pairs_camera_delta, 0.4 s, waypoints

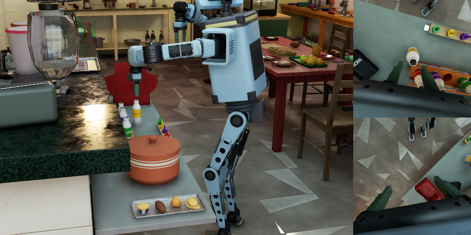R 24 -487 2903, 0 95 33, -39 30 -87, 110. L -229 -140 2600, 0 95 32, 21 32 -93, 48. Base. Camera 917, 0 -94 -33

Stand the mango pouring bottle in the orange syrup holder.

R: position x=+0 y=+0 z=+0 | L: position x=-1 y=+19 z=+4 | base forward=+0 left=+0 turn_left=+0.0
